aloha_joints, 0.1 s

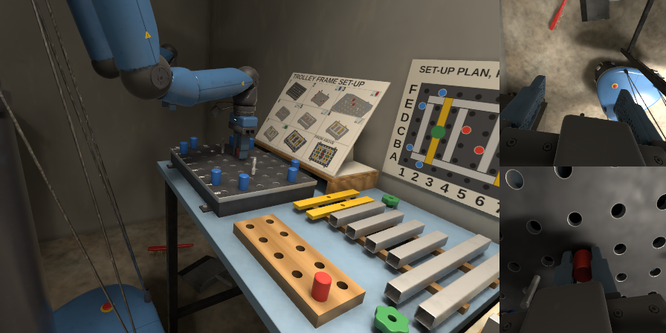R joints -18 11 85 0 -96 22, 484 -81 71, 0 0 -100, -5 -100 0, 24. L joints 35 13 94 0 -107 -35, 433 464 132, 0 0 -100, 0 -100 0, 94. Torso joints 832. Base. Camera 35 -772 331, 54 77 -34, 83 -55 9
[0.613, 0.225, 1.635, 0.000, -1.860, -0.613, 1.00, -0.322, 0.195, 1.485, -0.001, -1.682, 0.377, 0.25, 0.832, 0.000, 0.000, 0.000]

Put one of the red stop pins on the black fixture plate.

[0.613, 0.225, 1.634, 0.000, -1.859, -0.613, 1.00, -0.322, 0.195, 1.470, -0.001, -1.667, 0.376, 0.14, 0.832, 0.000, 0.000, 0.000]
